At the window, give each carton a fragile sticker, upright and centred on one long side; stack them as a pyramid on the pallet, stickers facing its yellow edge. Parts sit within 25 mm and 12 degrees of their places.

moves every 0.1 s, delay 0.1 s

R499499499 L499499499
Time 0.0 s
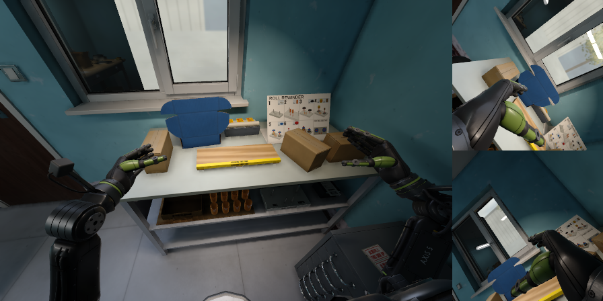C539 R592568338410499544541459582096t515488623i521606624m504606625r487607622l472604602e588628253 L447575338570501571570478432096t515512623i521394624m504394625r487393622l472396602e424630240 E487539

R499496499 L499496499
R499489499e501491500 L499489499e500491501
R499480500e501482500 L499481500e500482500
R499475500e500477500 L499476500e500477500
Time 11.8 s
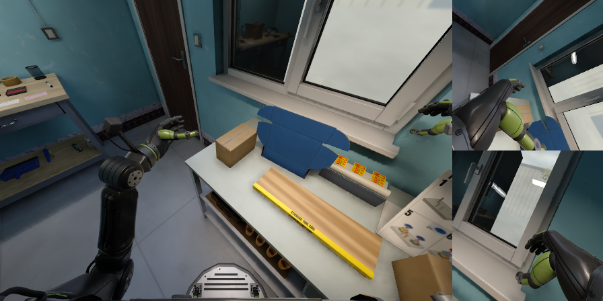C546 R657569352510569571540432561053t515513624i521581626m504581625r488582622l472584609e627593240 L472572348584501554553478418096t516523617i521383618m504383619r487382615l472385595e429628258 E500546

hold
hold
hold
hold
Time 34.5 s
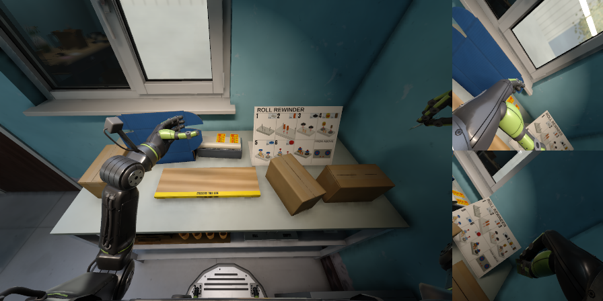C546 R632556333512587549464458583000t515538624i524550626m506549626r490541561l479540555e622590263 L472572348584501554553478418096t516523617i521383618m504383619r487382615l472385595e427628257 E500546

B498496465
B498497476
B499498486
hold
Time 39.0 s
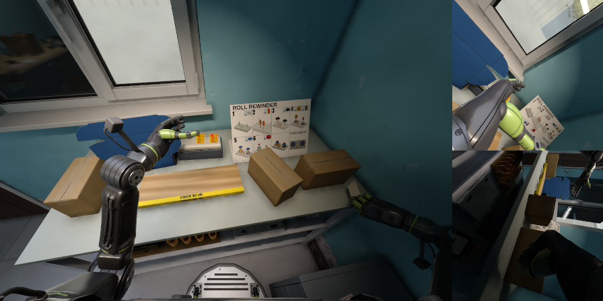C546 R631641319512557582401497517000t515538624i524550626m506549626r490541560l479540555e600620224 L472572348584501554553478418096t516523617i521383618m504383619r487382615l472385595e428628258 E500546

R488498515500497500500 B500500482
R487498516500496500500 B500500481
R485499516500496500500 B500500480
R484499517500496500500 B500500479
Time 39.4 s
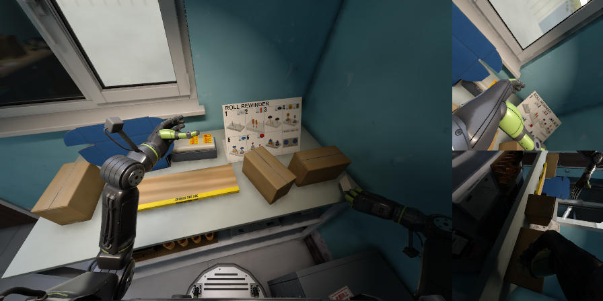C546 R625641326507557582401497511000t515538624i524550626m506549626r490541560l479540555e601621229 L472572348584501554553478418096t516523617i521383618m504383619r487382615l472385595e429628259 E500546

R483499517500496500500 B500500478
R483498518501495500500 B500500477
R482498518501495500500 B500500476
R481498518500495500500t502506499i500499500 B500500476
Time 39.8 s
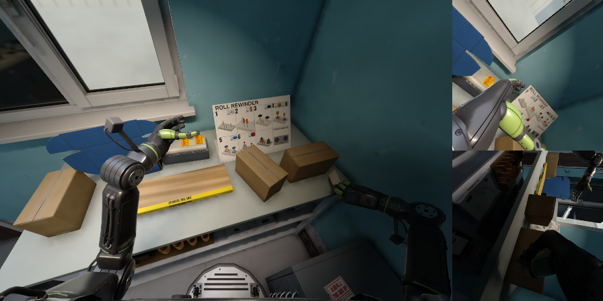C546 R618641334502556583400497505000t515538624i524550626m506549626r490541560l479540555e601621235 L472572348584501554553478418096t516523617i521383618m504383619r487382615l472385595e429628259 E500546

R481498518500495500500 B500500476
R481498518500495499500 B500500476
R481498517500495499500 B500500476
R480498516500495500500 B500500477
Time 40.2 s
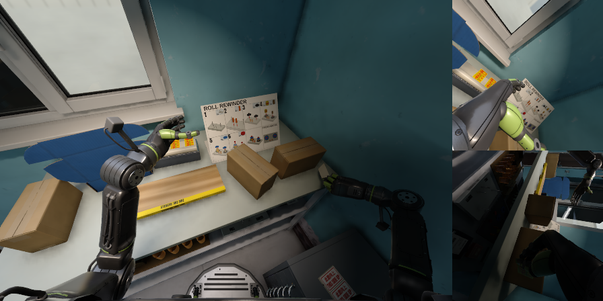C546 R610641342496557582400497498000t515538625i525551626m506549626r490541560l479540555e600621242 L472572348584501554553478418096t516523617i521383618m504383619r487382615l472385595e429628259 E500546

R480498515500496500500t501505498i499497499 B500500477
R481498514501496500500 B500500478
R482498513501496500500 B500500479
R483499512500496500500 B500500481
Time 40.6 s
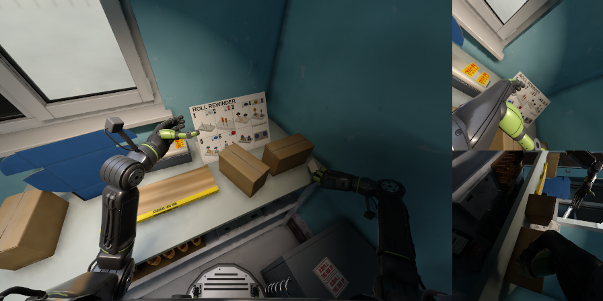C546 R603641348492557582400497492000t515538625i524551626m506549625r490541560l479540555e599621248 L472572348584501554553478418096t516523617i521383618m504383619r487382615l472385595e429628258 E500546

R484498511500496500500 B500500482
R485498510500496500500 B500500483
R486499508500497500500 B500500485
R488498507500498500500 B500500487
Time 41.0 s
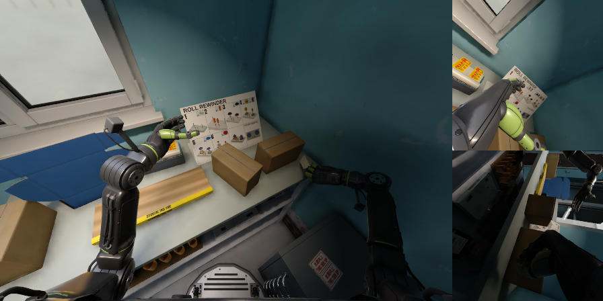C546 R596641354486557581401497485000t515538624i524550626m506549625r490541560l479540555e597621253 L472572348584501554553478418096t516523617i521383618m504383619r487382615l472385595e429628258 E500546

R490498506500498500500 B500500489
R492498505 B500500491
R493499503500499500500 B500500494
R495499501500499500500 B500500496
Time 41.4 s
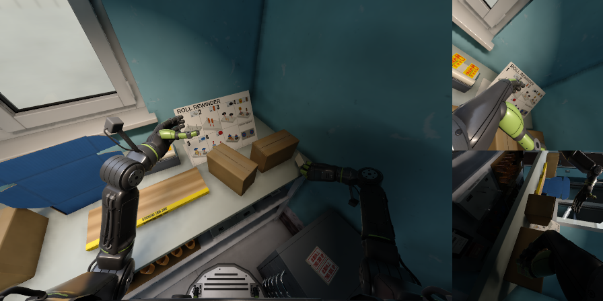C546 R592641357485557581401497483000t515538624i524550626m506549625r490541560l479540555e596620256 L472572348584501554553478418096t516523617i521383618m504383619r487382615l472385595e429628258 E500546

hold
hold
L500500499
L507503501502501502500
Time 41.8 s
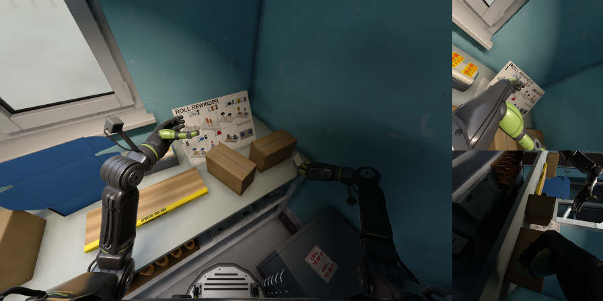C546 R591641357484557581402497482000t515538624i524550626m506549625r490541560l479540555e596620257 L473572348584501554553478418096t516523617i521383618m504383619r487382615l472385595e429628258 E500546

L516508504505501505500
L527514508508502509500e508503496
L536518510510503512500e500500500
L540519510512504514500e500499503
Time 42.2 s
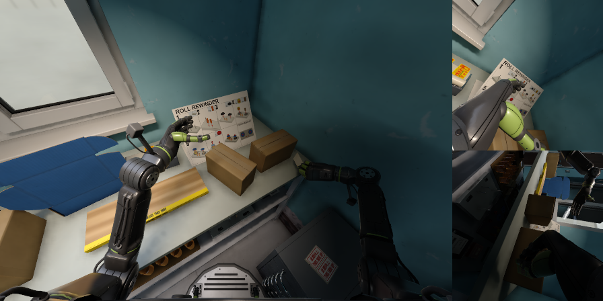C546 R591641357484557581402497483000t515538624i524550626m506549625r490541560l479540555e596620257 L484578351585506552552494415096t516523617i521383618m504383619r487382615l472385595e431629257 E500546

L539518509512504514500e507500505
L537516508511504514500e507499509
L536514507511504515500e500495515
L534513507511504515500e500494517
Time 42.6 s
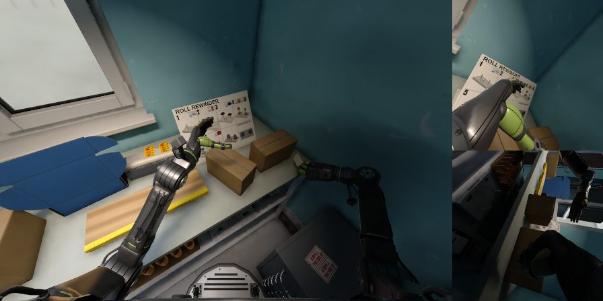C546 R591641357484557581402497483000t515538624i524550626m506549625r490541560l479540555e596620257 L499585355586515549546516413096t516523617i521383618m504383619r487382615l472385595e432628259 E500546

Rt500506499m500497499 L532511506510504515500
L531509505509505516500
L530508504509505516500
L528507504509505516500
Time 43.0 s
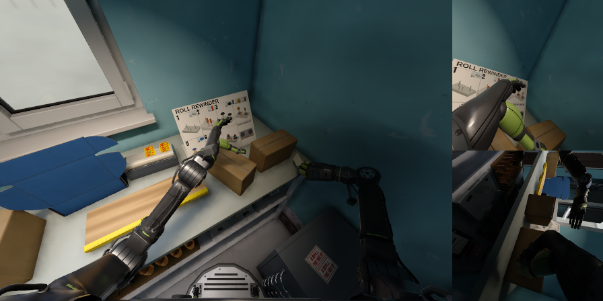C546 R591641357484557581402497483000t515538625i524550626m507549626r490541560l479540555e596620256 L515591358584530546532541415096t516523617i521383618m504383619r487382615l472385595e434625268 E500546

L527505503509504516500
L525504502509504516500
L525504501508505516500
L524504501508505516500e502485523
